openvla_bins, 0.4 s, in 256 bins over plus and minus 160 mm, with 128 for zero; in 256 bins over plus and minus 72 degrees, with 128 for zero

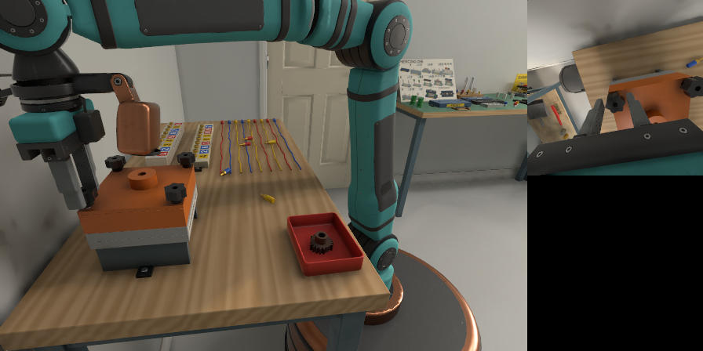R -259 23 408, 1 90 44, -14 -44 89, 40. Camera 349, -1 -89 -45

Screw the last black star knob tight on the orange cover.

128 128 128 128 128 128 93
